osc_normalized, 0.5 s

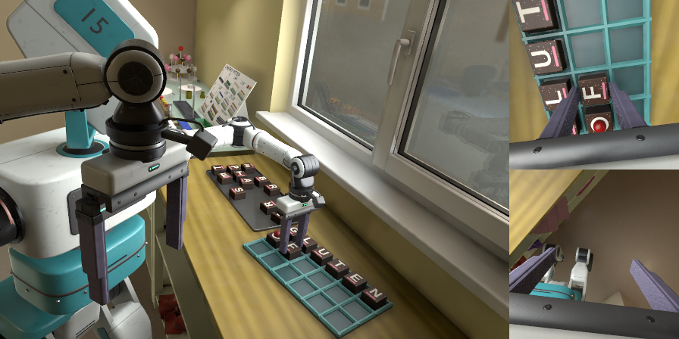R 401 -183 369, 0 0 -100, 0 -100 0, 128. L 397 432 41, 0 0 -100, -42 -91 0, 51. Base. Camera 717 -503 726, -41 81 -42, 87 49 10

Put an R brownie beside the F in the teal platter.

[0.000, 0.000, 0.000, 0.000, 0.000, 0.000, -1.00, -0.133, 0.190, 0.255, -0.009, 0.007, -0.014, 0.15, 0.000, 0.000, 0.000]
